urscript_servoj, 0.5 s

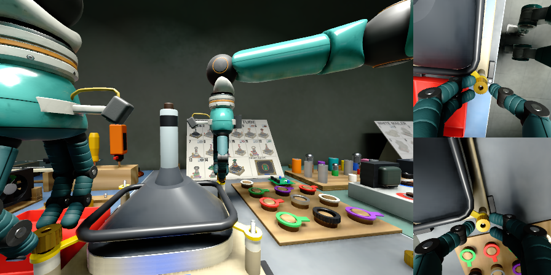R joints 120 55 -82 101 99 -85 82, 507 -86 105, 0 0 -100, 98 -19 0, 20, tips 0 -19 145, 12 18 146, -12 18 147. L joints 121 70 -81 141 -81 81 -81, 336 134 105, 1 0 -100, -100 -4 -1, 18, tips 0 18 145, 12 -17 146, -12 -18 146. Torso joints 366. Base. Head -7 2. Camera 183 -11 197, 99 -12 -4, -12 -99 0
servoj([2.0972, 0.9584, -1.4317, 1.7575, 1.7277, -1.4801, 1.4376]) # right
rq_move(214) # right
set_thumb([0.000, -0.019, 0.145]) # right
set_index([0.012, 0.018, 0.146]) # right
set_middle([-0.012, 0.018, 0.147]) # right
servoj([2.1076, 1.2293, -1.4071, 2.4575, -1.4140, 1.4134, -1.4158]) # left
rq_move(218) # left
set_thumb([0.000, 0.018, 0.145]) # left
set_index([0.012, -0.017, 0.146]) # left
set_middle([-0.012, -0.018, 0.146]) # left
set_torso([0.366])
set_base([0.000, 0.000, 0.0000])
set_head([-0.1211, 0.0361])

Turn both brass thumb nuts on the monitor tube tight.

servoj([2.0543, 0.9565, -1.3774, 1.7522, 1.7038, -1.5155, 0.2681]) # right
rq_move(213) # right
set_middle([-0.012, 0.018, 0.146]) # right
servoj([2.1616, 1.2313, -1.4734, 2.4511, -1.4049, 1.3708, -0.2683]) # left
rq_move(214) # left
set_thumb([0.000, 0.020, 0.145]) # left
set_index([0.012, -0.018, 0.146]) # left
set_head([-0.1198, 0.0373])
